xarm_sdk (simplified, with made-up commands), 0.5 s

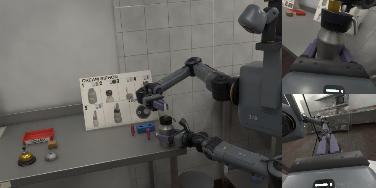R 257 -423 1032, 27 96 0, 96 -27 0, 14. L 272 -406 900, -2 -99 -14, -100 2 0, 70. Base. Camera 1165 421 1504, -64 -70 -31, -72 69 -8
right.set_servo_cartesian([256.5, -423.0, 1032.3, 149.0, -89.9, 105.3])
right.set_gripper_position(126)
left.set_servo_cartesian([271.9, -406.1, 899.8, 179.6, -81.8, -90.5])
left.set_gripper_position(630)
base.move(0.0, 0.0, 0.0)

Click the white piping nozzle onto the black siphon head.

right.set_servo_cartesian([257.0, -424.6, 1013.3, 160.7, -89.9, 93.5])
right.set_gripper_position(2)
left.set_servo_cartesian([272.0, -407.0, 899.9, 180.7, -81.7, -91.5])
left.set_gripper_position(541)
